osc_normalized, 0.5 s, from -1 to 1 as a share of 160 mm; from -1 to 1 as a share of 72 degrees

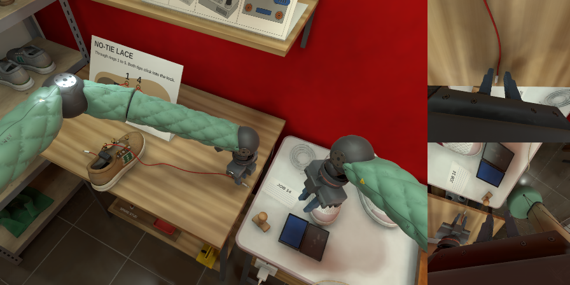R 570 -431 196, -11 24 -97, -90 -44 0, 24. L 708 -238 25, 0 -1 -100, 90 -44 0, 24. Base. Camera 151 -287 928, 60 16 -79, 24 -97 -1

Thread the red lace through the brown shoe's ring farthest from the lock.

[0.000, 0.000, 0.000, 0.000, 0.000, 0.000, 0.56, -0.010, -0.003, -0.091, 0.001, 0.001, 0.040, 0.57, 0.000, 0.000, 0.000]
